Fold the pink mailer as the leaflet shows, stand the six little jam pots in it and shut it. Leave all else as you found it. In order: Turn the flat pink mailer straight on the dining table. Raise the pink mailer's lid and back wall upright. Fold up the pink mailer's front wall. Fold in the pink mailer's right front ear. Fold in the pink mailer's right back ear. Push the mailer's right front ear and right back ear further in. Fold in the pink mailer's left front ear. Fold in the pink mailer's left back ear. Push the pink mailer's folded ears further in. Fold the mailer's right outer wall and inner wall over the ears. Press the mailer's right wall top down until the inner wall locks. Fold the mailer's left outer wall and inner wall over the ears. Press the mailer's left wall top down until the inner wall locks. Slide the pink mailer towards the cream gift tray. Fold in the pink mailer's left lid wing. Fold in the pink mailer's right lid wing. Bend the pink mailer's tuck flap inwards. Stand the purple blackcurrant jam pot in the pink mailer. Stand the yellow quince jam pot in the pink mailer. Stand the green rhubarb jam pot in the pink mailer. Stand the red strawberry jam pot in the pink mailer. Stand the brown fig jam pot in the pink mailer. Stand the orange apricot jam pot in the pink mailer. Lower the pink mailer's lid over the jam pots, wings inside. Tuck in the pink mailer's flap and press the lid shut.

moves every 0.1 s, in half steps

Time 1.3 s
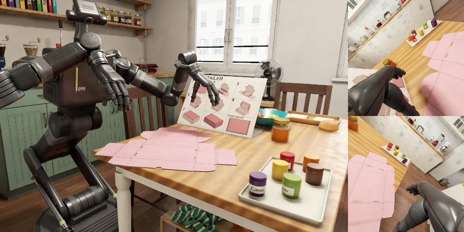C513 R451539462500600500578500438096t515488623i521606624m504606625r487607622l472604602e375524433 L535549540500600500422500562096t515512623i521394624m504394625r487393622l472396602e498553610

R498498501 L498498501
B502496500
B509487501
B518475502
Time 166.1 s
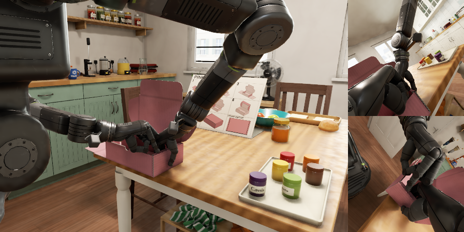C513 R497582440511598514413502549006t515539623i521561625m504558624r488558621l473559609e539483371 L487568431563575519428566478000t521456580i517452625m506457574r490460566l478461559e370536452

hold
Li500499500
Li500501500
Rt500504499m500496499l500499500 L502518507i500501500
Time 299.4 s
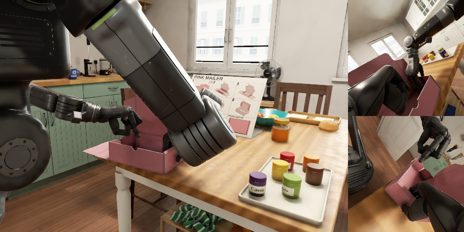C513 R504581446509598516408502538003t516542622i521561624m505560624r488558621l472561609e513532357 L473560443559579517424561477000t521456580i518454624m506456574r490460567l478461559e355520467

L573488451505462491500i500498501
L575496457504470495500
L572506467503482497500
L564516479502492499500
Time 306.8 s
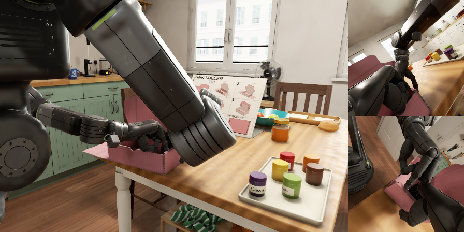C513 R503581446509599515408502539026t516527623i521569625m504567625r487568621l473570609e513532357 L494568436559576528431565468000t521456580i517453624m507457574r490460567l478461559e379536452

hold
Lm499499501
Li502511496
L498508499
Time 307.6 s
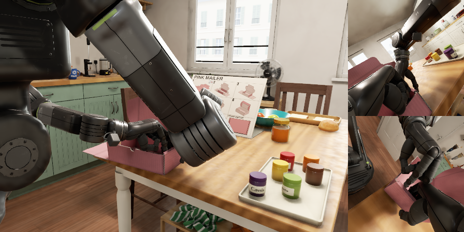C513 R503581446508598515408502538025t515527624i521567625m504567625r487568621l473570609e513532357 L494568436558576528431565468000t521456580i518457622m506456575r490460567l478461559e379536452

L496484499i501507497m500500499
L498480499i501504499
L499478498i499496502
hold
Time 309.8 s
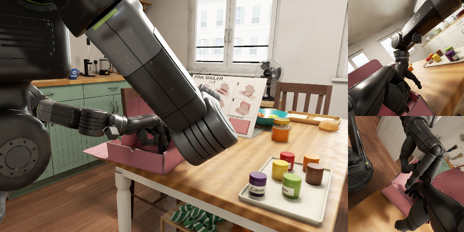C513 R502578446509598515408502539074t515502624i521591626m504591625r487592622l473593608e513531357 L493564436558577527430564468000t521456580i517452625m506456574r490460567l478461559e379535454

R497506497500504500500t500505500i500496500m500495500r500495500e491510495 L419466522
R494506498500504500500t500505500i500496500m500495500r500495500l500494501 L405460526500502500500
R497504497i500496500m500495500r500495500 L401464533498508501500
Rt500504500i500496500m500495500r500495500l500495500 L410474536495518503500
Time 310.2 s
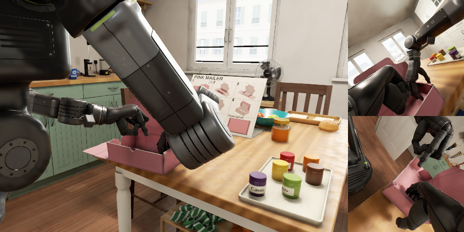C513 R502579446509598515409502541061t515509624i521585626m504584625r487584622l473585610e512533356 L476557441558577526430564469000t521456580i517452625m506456574r490460567l478461559e362529460

Rt500504500i500496500m500495500r500495500l500497500 L429492542494528507500
Rt500504500i500496500m500495500r500495500l500497500 L452508542491534508500
Rt500504500i500495500m500495500r500495500l500497500 L467518542491538510500
Rt500504500i500495500m500495500r500495500l500497500 L473522542489540509500
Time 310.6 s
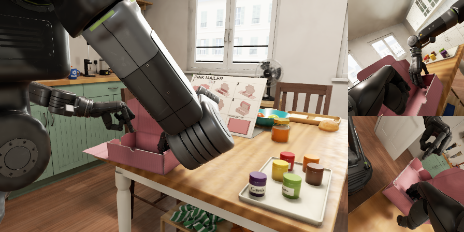C513 R502580446509598515409502541050t515513624i521580626m504577625r487578622l473581610e512533356 L465558448558581510421559481000t521456580i517452625m506456574r490460567l478461559e347514469

Rt500504500i500495500m500495500r500495500l500497500 L476520541489540509500
Rt500504500i500494500m500495500r500495500l500497500 L478522539489540509500
Rt500504500i500494500m500495500r500495500l500497500 L478522539489540509500
Rt500504500i500494500m500495500r500495500l500497500 L479522537489540509500
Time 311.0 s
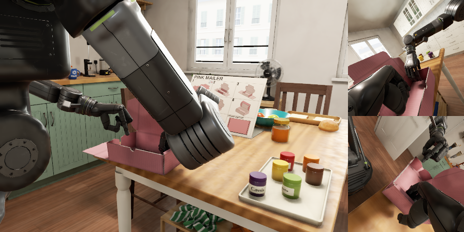C513 R502580446509598515409502541039t515518624i521573626m504571625r487572622l473577610e512533356 L461562455553584489415553499000t521456580i517452625m506456574r490460567l478461559e343506472

Rt500504500i500494500m500495500r500495500l500497500 L476522539491540510500e503506497
Rt500505500i500494500m500495500r500495500l499497500 L477524537491540510500e515512500
Rt500505500i500494500m500495500r500495500l499497500 L477526537491538510500
Rt500505500i500494500m500495500r500495500l500496500 L479522537489538509500
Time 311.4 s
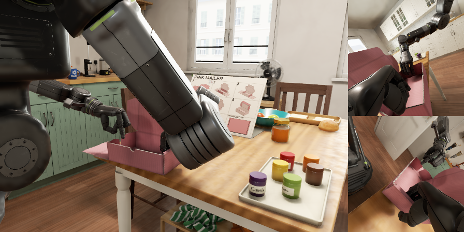C513 R502580446509598515409502541026t515524624i521565626m504564626r487565622l472573610e512533356 L456567463543586472414549518000t521456580i517452625m506456574r490460567l478461559e346508472

Rt500505500i500494500m500494500r500495500l500495500 L482520534489538509500
Rt500505500i500494500m500494500r500495500l500495500 L485518531491536508500
Rt500505500i500494500m500494500r500494500l500495500 L488512519494524507500
Rt500505500i500493500m500494500r500494500l500494500
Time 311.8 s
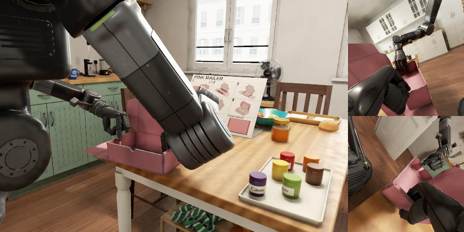C513 R502580446509598515409502541013t515530625i521558626m504557626r487559622l472567610e512533356 L452571469531585458418546534000t521456580i517452625m506456574r490460567l478461559e354509475

Rt500505500i500498500m500494500r500494500l500494500
Rt500505500i500500499m500495500r500494500l500494500
Rt500504499i500495499m500499499r500493500l500491500
Rt501509497i500492498m500498498l500488500
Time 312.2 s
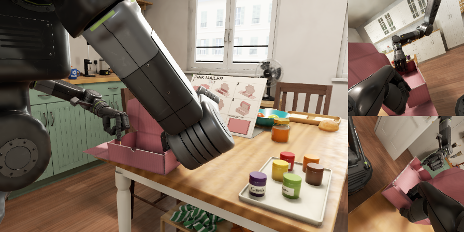C513 R502579446509598515409502541007t515532625i521555626m504553626r487551622l472559610e512533356 L452571469530586457418546534000t521456580i517452625m506456574r490460567l478461559e355509475

Rt501513495i499491497m501497497r501497499
Rt501514495r501497498 L503498497
Rm500498499
Rr500498499
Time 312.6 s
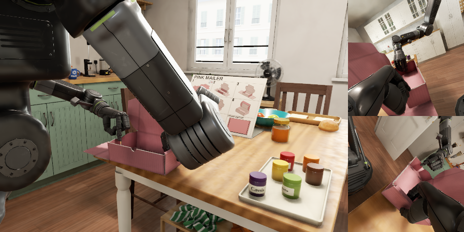C513 R502580446509598515409502541005t515533624i520553626m504552625r488550622l472550610e512533356 L452571468530586458418546534000t521456580i517452625m506456574r490460567l478461559e355509475

Rt501513496
hold
hold
Lt502498501i499495501m500501501
Lt513486507i498472504m500499516r500501506l500501502
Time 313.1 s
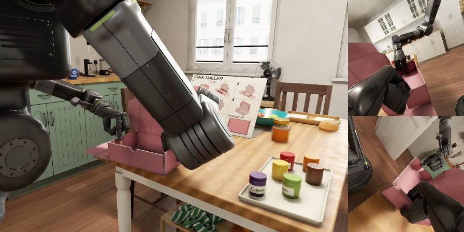C513 R502580446509598515409502541005t515533624i520553626m504552625r487550622l472549610e512533356 L452571468530586458418545534000t523455581i517450625m506457576r490460567l478461559e355509475

Lt525472508i500439497m498474544r499493531l500502514
Lt530461502i506419478m497421544r495453552l492479540
Lt522458490i509434470m499402513r493408531l483435536
Lt510467483i510462473m501421480r494411499l482423511
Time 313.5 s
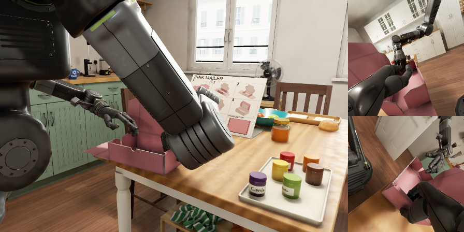C513 R502580446509598515409502541005t515533624i520553626m504552625r487550622l472549610e512533356 L452571468530586458418545534027t559409584i522366607m503368619r484390620l465418605e355509475

Lt501482486i506486486l490441484
Lt497492493l499479487
Lt496497499i501496496r500492493l501492493
Rt502522492i500488495m501496498r501496498 L488492499502494499500r500494495l500496496
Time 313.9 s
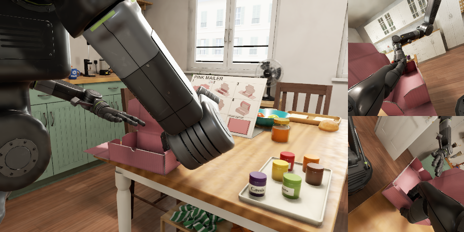C513 R502580446509598515409502541005t515533624i520553626m504552625r487550622l472549610e512533356 L452571468530586458418546534028t556396574i527359600m504347603r482357600l461379587e355509475

R501500498t504533484i499481491m501493496r501495497 L469480499507482496500t498500502r500496496
Rt504536482i499480490m501492496r501494497 L450470500510470493500t500500501i500497496
R499500498i498479490m500491496 L440466499511464491500i500498497r500498498
L439466501511464491500t501500499r500499498
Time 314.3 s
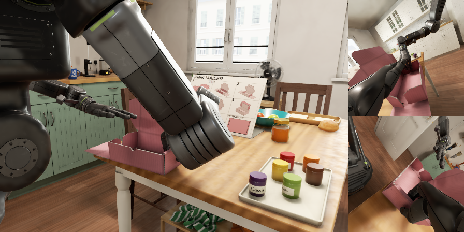C513 R502580446509598515409502541003t515534624i520553626m504552625r487550622l472549610e512533356 L443566469541586470415548521029t555396575i526358599m504347602r482355598l460377585e340505471

Ri499478490 L439464501511464491500t500500499i500497497r500498497e403468453
Rm501492496 L441464502513464491500r500501500e408474444
L442466500511464491500e414478437
R501502498 L448468501511466491500
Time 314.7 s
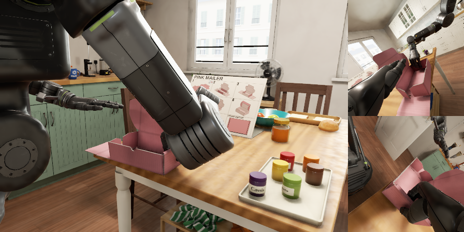C513 R502580446509598515409502541003t515534624i521553626m503551625r487549622l472549610e512533356 L432559470551585488415552504030t555396574i527355596m504347602r482356598l460377585e322499461

L452472500509470492500i500501500r500499500
L458474500508472494500
L461476499508474494500i500501501
L461476499508474494500r500500499
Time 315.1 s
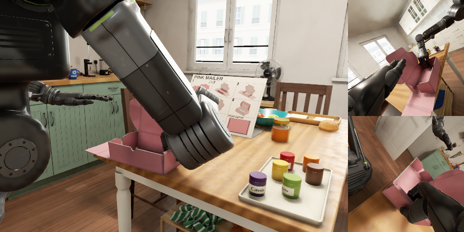C513 R502580446509598515409502541003t516534624i521553626m503551625r487549621l472549610e512533356 L424554471556583503418556491030t555396574i526357597m504347602r482355597l460377585e311495451

L466482501507478496500r500499498
L481490501r500500499
Lr500501501
hold
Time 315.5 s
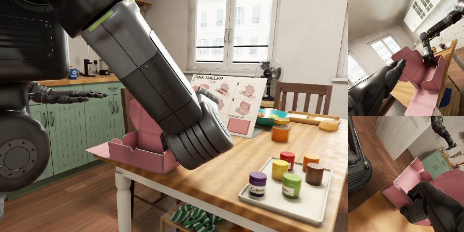C513 R502580446509598515409502541003t516534624i521553626m503551625r487549621l472549610e512533356 L420552472557582509419557486030t555396574i526357597m504347602r482355597l460377585e307496442

hold
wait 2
Lt503502502i500501502
Lt519519512i498509510m500506506r500502502
Lt521547530i497519518m500517514r502511510l502503504
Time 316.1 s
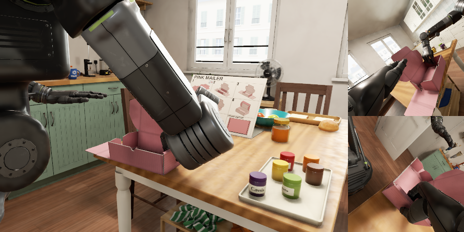C513 R502580446509598515409502541003t516534624i521553626m503551625r487549621l472549610e512533356 L420552472557582509419557486032t562401577i526359601m504348604r482356598l460377585e307496442

Rt503535483i498477489m501493497 Lt499575543i496527520m500533519r503521517l505507508
Lt456588538i497526516m500535515r504524517l509513513
Lt446569519i498517508m500524508r503525513l509514512
Lt460539503i499507503m500514503r502517507
